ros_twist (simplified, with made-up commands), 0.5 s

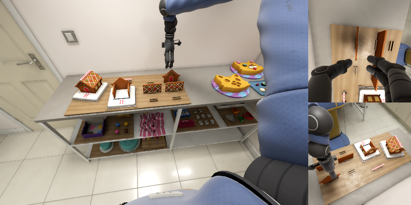R 904 -340 193, -5 1 -100, -99 13 6, 40, tips 0 -32 176, 15 30 178, -15 31 178. Base. Camera 136 -27 614, 68 -18 -72, -26 -97 0

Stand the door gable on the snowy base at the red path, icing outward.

twist: {linear: {x: 0.005, y: -0.072, z: -0.027}, angular: {x: 0.00, y: 0.00, z: 0.00}}
gripper: {position: 0.040}
thumb: {thumb_x: 0.000, thumb_y: 0.000, thumb_z: 0.000}
index: {index_x: 0.000, index_y: 0.000, index_z: 0.000}
middle: {middle_x: 0.000, middle_y: 0.000, middle_z: 0.000}
cmd_vel: {linear: {x: 0.000, y: 0.000}, angular: {z: 0.000}}
